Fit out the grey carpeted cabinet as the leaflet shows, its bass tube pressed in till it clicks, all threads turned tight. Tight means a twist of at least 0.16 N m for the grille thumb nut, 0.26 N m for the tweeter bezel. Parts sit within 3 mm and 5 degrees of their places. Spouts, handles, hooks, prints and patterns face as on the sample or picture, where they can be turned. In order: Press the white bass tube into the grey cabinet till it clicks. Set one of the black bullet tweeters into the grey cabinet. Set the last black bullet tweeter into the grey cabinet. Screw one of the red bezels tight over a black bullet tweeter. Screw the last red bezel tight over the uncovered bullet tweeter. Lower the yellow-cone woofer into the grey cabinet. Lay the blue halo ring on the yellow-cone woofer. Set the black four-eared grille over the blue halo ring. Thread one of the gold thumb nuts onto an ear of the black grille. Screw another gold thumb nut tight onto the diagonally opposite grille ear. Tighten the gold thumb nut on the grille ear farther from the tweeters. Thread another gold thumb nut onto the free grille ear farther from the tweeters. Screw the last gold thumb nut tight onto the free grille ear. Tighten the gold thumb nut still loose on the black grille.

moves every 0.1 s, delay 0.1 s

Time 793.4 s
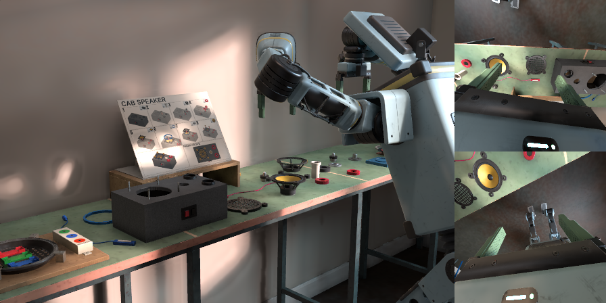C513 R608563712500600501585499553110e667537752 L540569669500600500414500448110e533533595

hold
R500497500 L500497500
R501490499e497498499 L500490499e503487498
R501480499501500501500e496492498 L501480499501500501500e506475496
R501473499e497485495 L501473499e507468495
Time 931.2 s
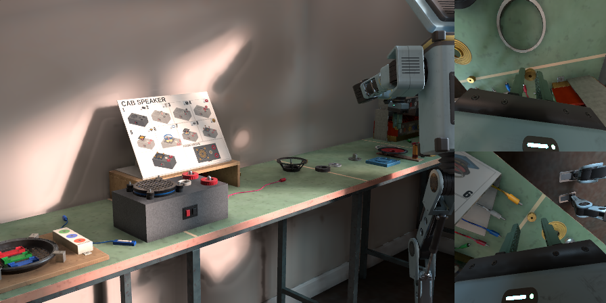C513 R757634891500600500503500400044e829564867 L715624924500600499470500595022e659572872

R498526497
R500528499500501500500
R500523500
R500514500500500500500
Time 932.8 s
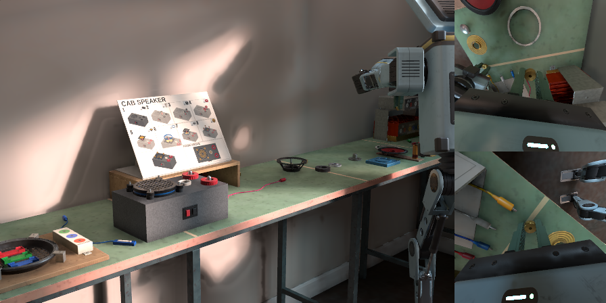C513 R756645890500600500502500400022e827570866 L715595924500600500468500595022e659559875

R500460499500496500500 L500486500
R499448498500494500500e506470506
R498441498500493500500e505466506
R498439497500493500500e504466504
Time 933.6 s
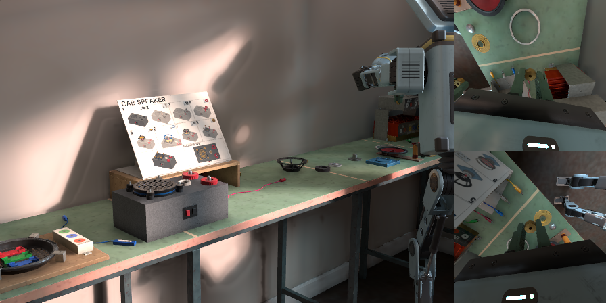C513 R755601889499600500518500402022e831546869 L715591924500600500467500594022e659557876

R499485499
hold
hold
hold
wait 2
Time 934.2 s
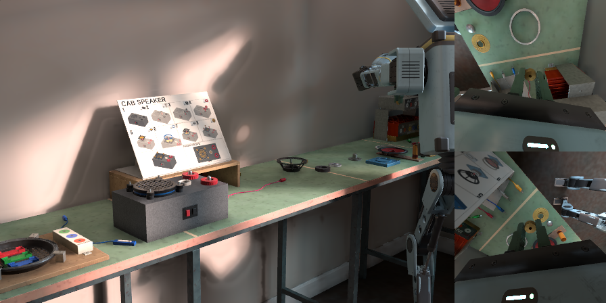C513 R755598888500600500519500402022e830544869 L715591924500600500467500594022e659557876

B497502500
B490506500
B482510500
B475515500
B468519500
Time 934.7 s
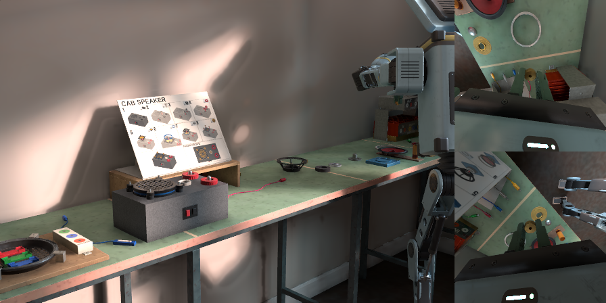C513 R752598884499600499519499402022e826545863 L712592920500600500467500594022e655557869

B462522499
B456525499
B451529500
B447531500
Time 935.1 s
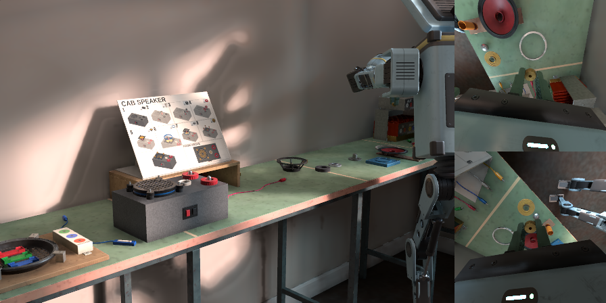C513 R742598867499600499519500402022e815545844 L702592903500600500467500595022e644557851

B444533500
B441534499
B439536499
B439536500
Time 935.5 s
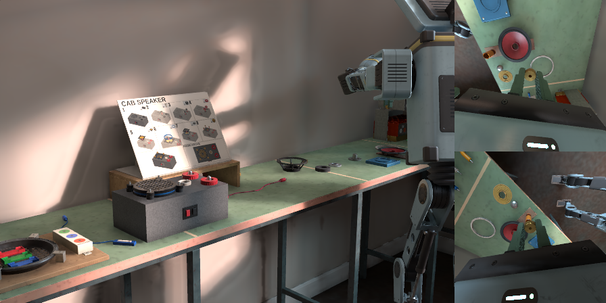C513 R726598842499600500519500402022e800545819 L687591879500600500467500595022e628557827

B439536500
B439536500
B441534499
B444533499
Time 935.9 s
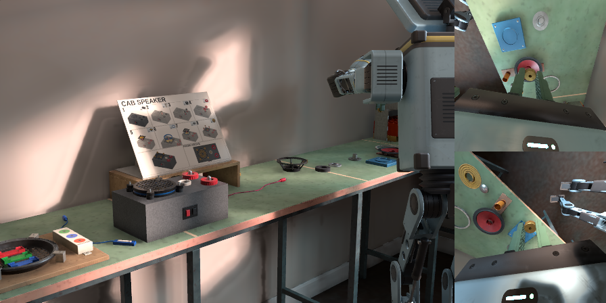C513 R710598816500600500519500402022e783545794 L670591853500600500467500595022e612557801

B448531500
B452528500
B457525500
B462522499
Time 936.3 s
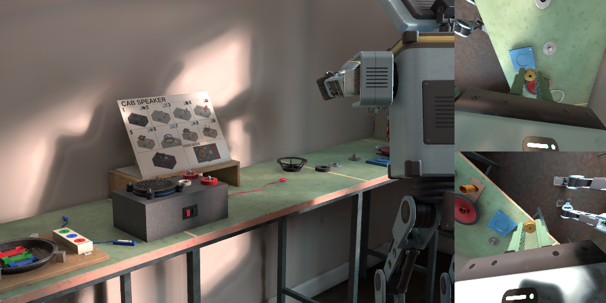C513 R696598795500600500519500402022e770545773 L656591831500600500468500595022e599557780

L501500501 B469518500
B475515500
R501501502500500500500 B482511500
B489506500
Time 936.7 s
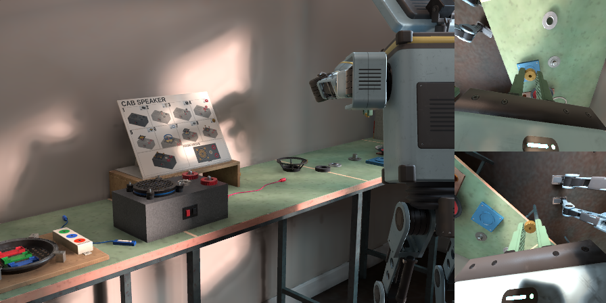C513 R688598782500600500518500402022e763545762 L649591818500600500468500595022e592557769

hold
B500502504
B502505511
B502508518
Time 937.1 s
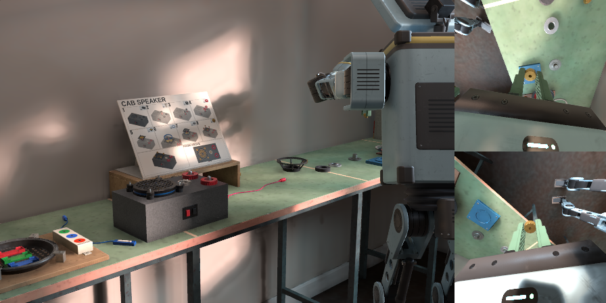C513 R687598781499600500519500402022e761545763 L647591817500600500467500594022e590557768

B501511525
B501514532
B502516539
B502518544
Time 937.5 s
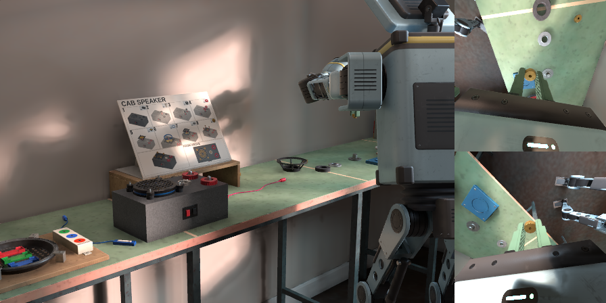C513 R673598783500600500527500404022e747545771 L630591815500600500459500591022e576557761

B502521550
B502524556
B503526561
B503528566
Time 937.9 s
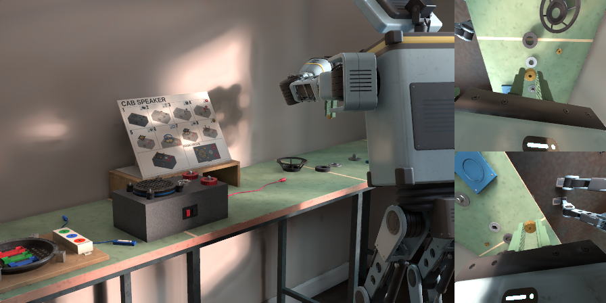C513 R647598783500600500542500409022e720545784 L599591809500600500446500584022e553557745

B503530570
B503531574
B503532577
B503534580
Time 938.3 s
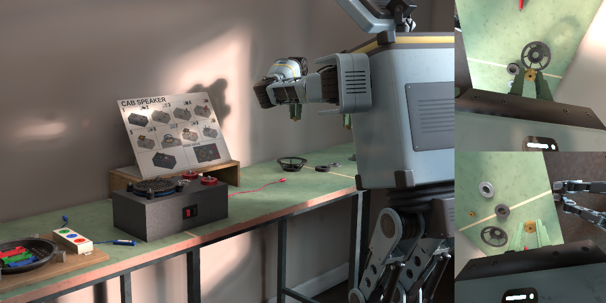C513 R611598777500600500560500420022e682545793 L560591792500600500429500570022e528557719

B503535582
B503535584
B503536586
B503536586
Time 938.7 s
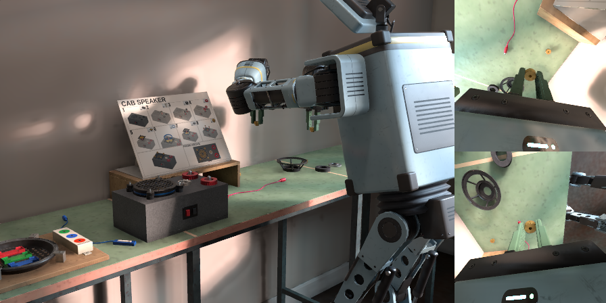C513 R573598760500600500578500438022e637545794 L519591762500600500414500551022e506557683

B503536585
B503536584
B503536583
B503534581
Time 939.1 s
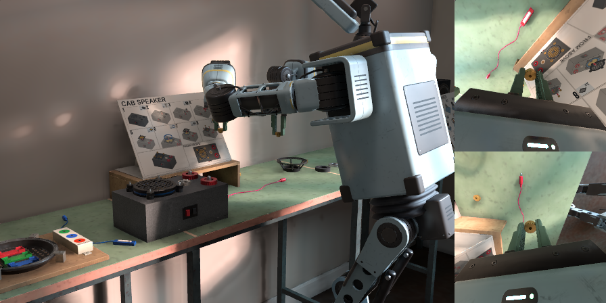C513 R540598734500600500591500459022e593544783 L487591722500600500404500527022e494557643

B503533579
B503532576
B503531573
B503529569
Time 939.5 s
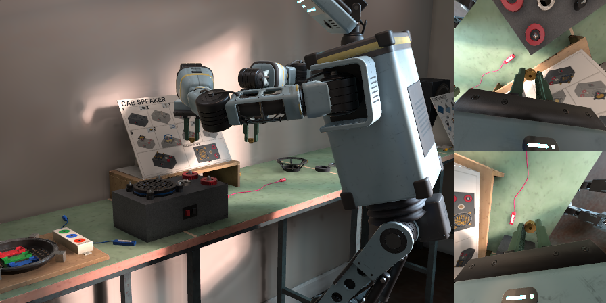C513 R515598703500600500598500482022e557544763 L467591679500600500400500504022e492557605

B502527564
B502525559
B503522554
B503520548
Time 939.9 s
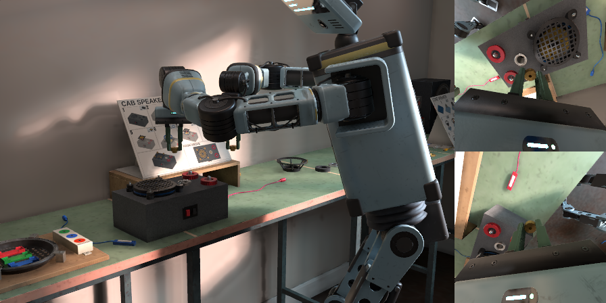C513 R502598674500600500600500500022e532544743 L459591642500600500401500485022e497557575

B502518542
B502515536
B502512529
B501509522
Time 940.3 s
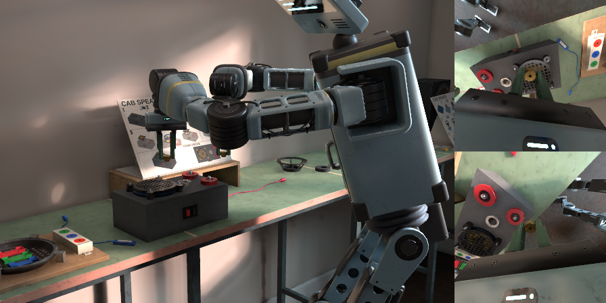C513 R496598655500600500599500513022e519544728 L457591618500600500404500473022e503557557

B501507516
B501504509
hold
hold
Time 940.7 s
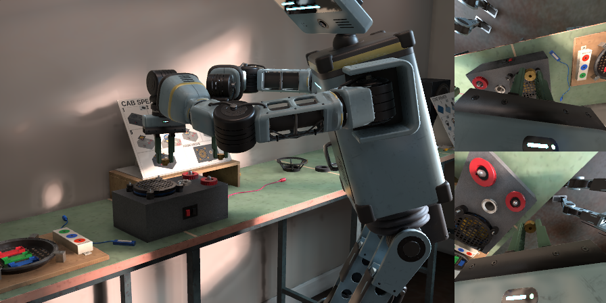C513 R494598648500600500599500517022e515544723 L457591609500600500405500469022e505557553

hold
hold
hold
R492500508500504500500 L493507503500498500500
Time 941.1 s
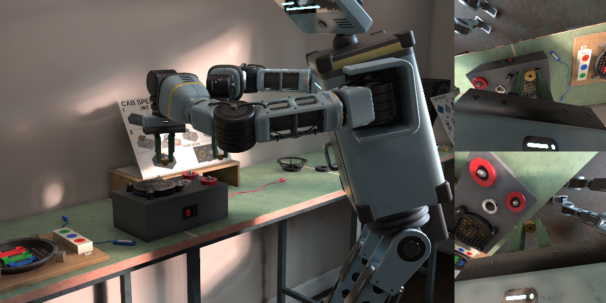C513 R494598649500600500599500516022e516545724 L457591610500600500405500470022e505557553

R483500518500508500500 L484515509500495500500
R471501529500514500500 L476525514500491500500
R461502535500518500500 L473531516500489500500
R451502533500522500500 L479530511500492501500
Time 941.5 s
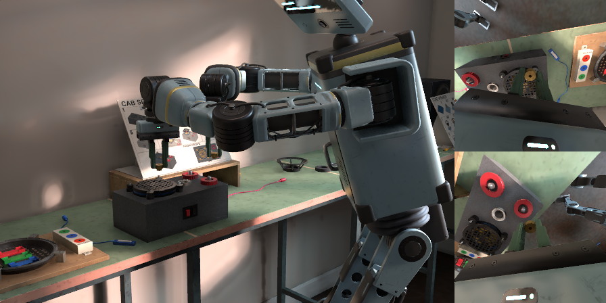C513 R485598658500600500600500501022e518545729 L450599614501600500408501461022e504558563

R445501524500522500500 L489524505500496501500
R445501504501520500500 L496513501
R447502486501518500500 L499504500
R453507476500516501500 L500500499
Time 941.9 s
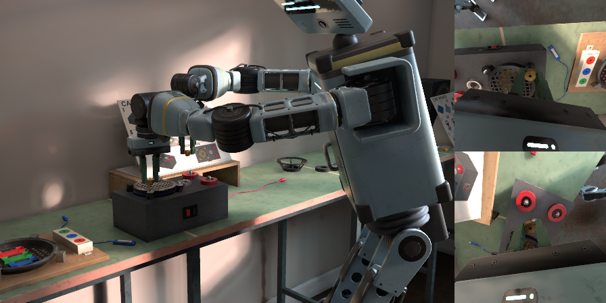C513 R463599664501600500596499471022e514545718 L445607617500600500410500455022e504560567

R460513473500514501500
R470518476500512501500
R483521485501507501500
R494519494501503501500
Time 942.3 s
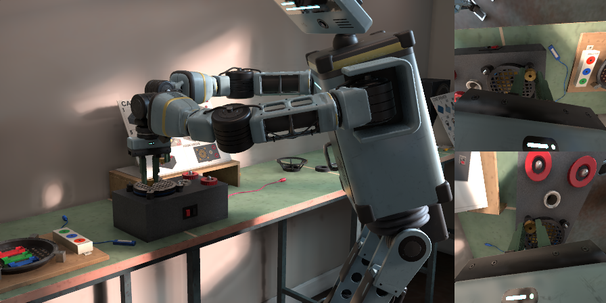C513 R447604655500600500588499452022e510549699 L445607616500600500411500455022e504560567

R499511498
hold
hold
hold
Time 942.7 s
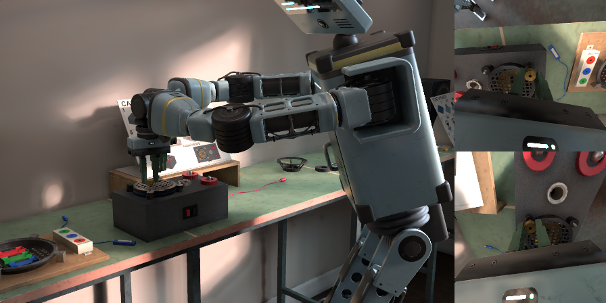C513 R446608654500600500587500451022e510550698 L445607616500600500410500455022e504560567

hold
R500505500 L499505502
R499510500 L499510503500499500500
R499512500 L500512502
R499509499499500500500 L500509501
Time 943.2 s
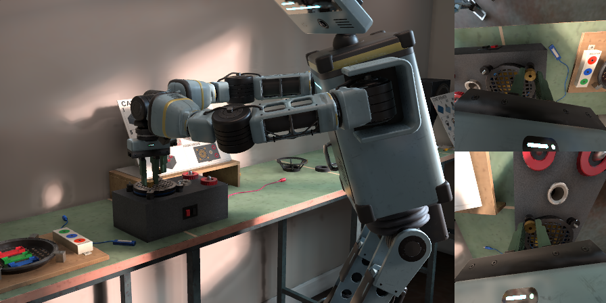C513 R446611654500600500587500451022e510552697 L445610617500600500411500455022e504561568

L500505500
hold
hold
R500502500500508499500 L500502500500509500500
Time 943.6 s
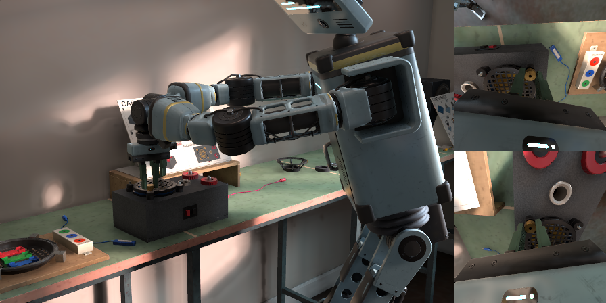C513 R446612654500600500587500451022e510552697 L445612617500600500411500455022e504562568

R500503500500518499500 L500502500500519500500
R500503500500533499500 L500503500499533500500
R500503500500545499500 L500503500499545500500
R500503500500552499500 L500503500500551499500
